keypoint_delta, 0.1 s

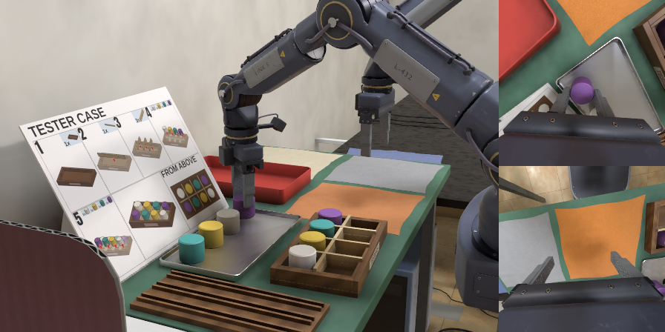R 275 344 1311, 0 100 0, -50 0 -87, 110. L -20 419 1186, 1 100 0, 40 0 -92, 45. Base. Camera 472, -1 28 96, 100 2 0

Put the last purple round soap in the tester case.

R500500500500500500500500500 L500476499499499505503500494 B500500500
